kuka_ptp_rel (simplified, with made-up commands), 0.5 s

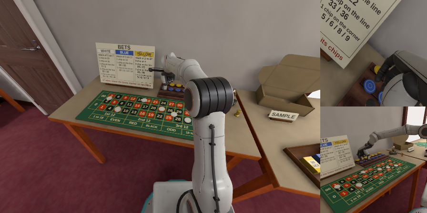R joints -9 28 77 -23 45 6, 794 108 47, 0 0 -100, 100 -5 0, 28, tips 23 32 155, 23 102 157, 9 62 105, -14 57 94, -30 56 84. Torso joints 335. Base. Camera 25 156 565, 73 -1 -69, -2 -100 0

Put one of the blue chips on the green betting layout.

PTP_REL {A1 -0.25, A2 4.22, A3 -4.33, A4 -1.14, A5 0.37, A6 1.55}
GRIP(28.3)
